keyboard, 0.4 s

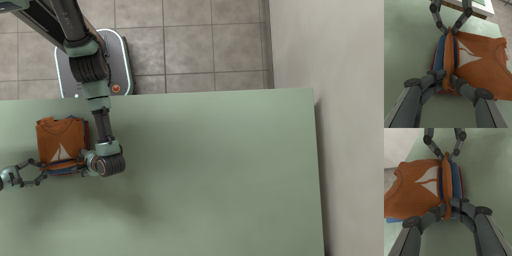R -551 1146 -82, 64 73 24, 18 17 -97, 3, tips 0 -10 144, 12 10 146, -12 11 146. L -412 1145 -56, -68 73 0, -18 -17 97, 3, tips 0 9 144, 12 -10 146, -12 -11 146. Base. Camera 1215, 1 100 6, 100 -1 0

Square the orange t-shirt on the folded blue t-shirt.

R> f1 s1 x3 thumb 0 -9 4 index 0 6 2 middle 0 6 2 L> f1 s1 x3 thumb 0 8 3 index 0 -6 2 middle 0 -6 3
